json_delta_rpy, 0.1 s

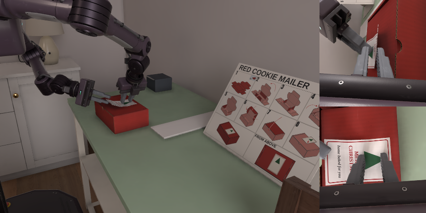R 476 -159 91, -5 53 -85, 100 3 -4, 26. L 397 -137 102, 74 -61 -27, -34 0 -94, 13. Base. Camera 56 -1140 475, 48 80 -37, 86 -51 0

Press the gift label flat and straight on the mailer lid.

{"right": {"grip": 0.24}, "left": {"position": {"x": -3.7, "y": 3.2, "z": -0.4}}}
